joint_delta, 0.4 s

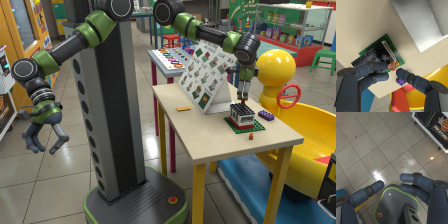R joints 94 -34 102 48 -81 33, 188 -381 120, 24 -35 -91, -86 -51 -4, 30, tips 0 -24 130, 12 23 131, -12 23 131. L joints 16 -7 84 -39 -83 -77, 362 367 102, 1 -2 -100, -37 93 -2, 14, tips 0 16 129, 12 -17 131, -12 -13 130. Torso joints 815. Base. Camera 861 -494 542, -67 58 -46, 67 74 -3

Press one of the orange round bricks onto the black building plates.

R501500500500500499501t500500500i500500500m500500500 L505520467484510507502t500500500i500500500m500497500 B500500500
